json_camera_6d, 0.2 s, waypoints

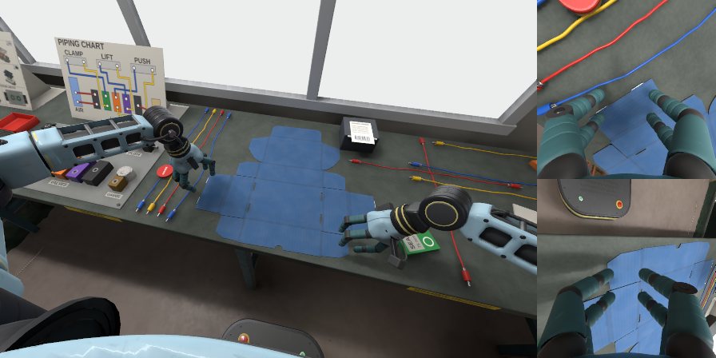R 209 152 549, -48 46 75, -86 -42 -28, 32, tips 18 -24 131, 19 24 131, -19 24 131, -19 -24 131. L -216 -6 674, 10 52 85, 67 -66 33, 57, tips 19 37 132, 19 -36 131, -19 -39 131, -19 37 131. Base. Head 11 52. Camera 579, 0 -62 -78
{"right": {"position": [0.209, 0.152, 0.549], "rotation": [-0.185, 0.778, -0.601, -0.860, -0.424, -0.284], "gripper": 0.032, "thumb": [0.018, -0.024, 0.131], "index": [0.019, 0.024, 0.131], "middle": [-0.019, 0.024, 0.131], "ring": [-0.019, -0.024, 0.131]}, "left": {"position": [-0.216, -0.006, 0.674], "rotation": [-0.734, -0.536, 0.417, 0.672, -0.661, 0.333], "gripper": 0.057, "thumb": [0.019, 0.037, 0.132], "index": [0.019, -0.036, 0.131], "middle": [-0.019, -0.039, 0.131], "ring": [-0.019, 0.037, 0.131]}, "base": [0.000, 0.000, 0.000], "head": [0.196, 0.900]}

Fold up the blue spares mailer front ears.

{"right": {"position": [0.210, 0.153, 0.548], "rotation": [-0.187, 0.773, -0.606, -0.853, -0.434, -0.290], "gripper": 0.032, "thumb": [0.019, -0.024, 0.131], "index": [0.019, 0.024, 0.131], "middle": [-0.019, 0.024, 0.131], "ring": [-0.019, -0.024, 0.131]}, "left": {"position": [-0.205, 0.013, 0.660], "rotation": [-0.611, -0.603, 0.514, 0.770, -0.603, 0.208], "gripper": 0.036, "thumb": [0.019, 0.025, 0.132], "index": [0.019, -0.024, 0.131], "middle": [-0.019, -0.027, 0.131], "ring": [-0.019, 0.025, 0.131]}, "base": [0.000, 0.000, 0.000], "head": [0.196, 0.900]}
